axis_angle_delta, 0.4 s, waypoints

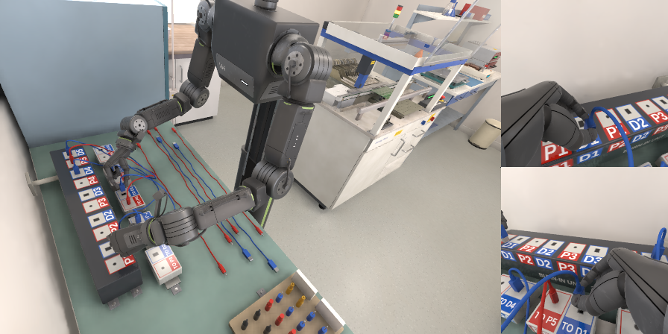R 475 -53 85, 1 68 -73, 100 0 0, 3, tips 13 29 104, 13 52 105, 5 37 54, -9 36 48, -19 35 44. L 542 165 133, -1 -68 -73, -100 1 0, 4, tips 12 -28 104, 13 -52 105, 6 -38 54, -8 -36 48, -18 -35 43. Base. Camera 611 612 743, -56 -53 -64, -77 61 18

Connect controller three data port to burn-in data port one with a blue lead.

right position: -0.1 -0.1 -0.2; rotation: 0.27 -0.83 0.48 2.0; gripper: 0.0; thumb: 0.1 0.7 -0.2; index: 0.1 -0.6 -0.2; middle: 0.0 0.0 0.0; ring: 0.0 0.0 0.0; little: 0.1 -0.1 0.0
left position: 2.7 0.0 -0.4; rotation: -0.35 0.93 -0.01 1.1; gripper: 0.0; thumb: 0.1 -0.6 -0.2; index: 0.0 0.7 -0.1; middle: 0.0 0.0 0.0; ring: 0.0 0.0 0.0; little: 0.0 0.0 0.0
base: 0.0 0.0 0.0
